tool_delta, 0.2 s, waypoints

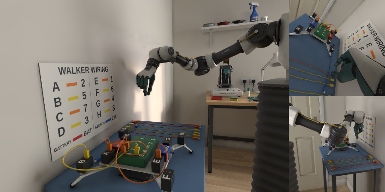R 9 122 834, -11 99 -2, -51 -7 -86, 6, tips 15 32 125, 15 62 126, 7 43 74, -10 40 66, -22 39 59. Base. Camera 324, -1 16 99, 100 4 0

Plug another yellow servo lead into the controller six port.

R473485528500484496500t500500500i500500500m500500500r500500500l500500500 B500500500
